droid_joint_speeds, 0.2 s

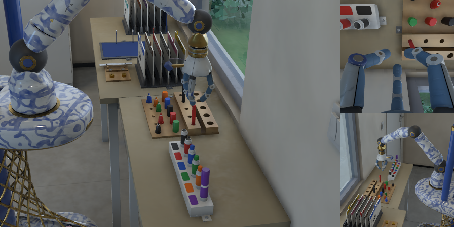R joints -25 35 -17 88 11 59 -77, 557 120 146, 0 0 -100, 13 99 0, 30, tips 0 -23 146, 20 11 147, -20 12 147. Torso joints 509. Base. Camera 758 -1243 867, -18 85 -49, 98 22 3

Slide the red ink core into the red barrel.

[-0.28, 0.16, 0.01, -0.04, 0.05, -0.12, 0.27, 0.79, 0.000, 0.000, 0.000, 0.000, 0.000, 0.000, 0.000, 0.000, 0.000, 0.006, 0.000, 0.000, 0.00]
